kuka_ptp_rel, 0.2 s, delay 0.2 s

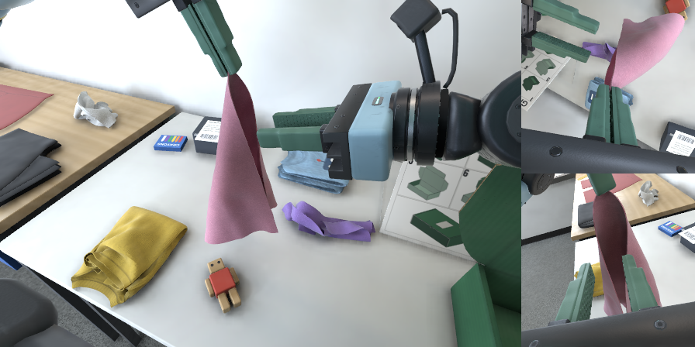R joints 145 27 -103 112 140 -10 -31, 448 115 1119, 7 95 -30, 100 -8 -1, 31. L joints 135 45 -59 102 111 -103 -108, 465 183 1180, 19 -36 -91, -5 93 -38, 1. Torso joints 365. Base. Head 23 41. Camera 206 33 1274, 69 29 -66, 39 -92 0

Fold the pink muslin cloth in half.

R: PTP_REL {A1 -0.63, A2 -1.74, A3 0.32, A4 -1.22, A5 -0.39, A6 0.20, A7 0.17}
L: PTP_REL {A1 0.02, A2 -0.06, A3 -0.02, A4 -0.01, A5 -0.01, A6 0.00, A7 0.04}
L: GRIP(0.0)
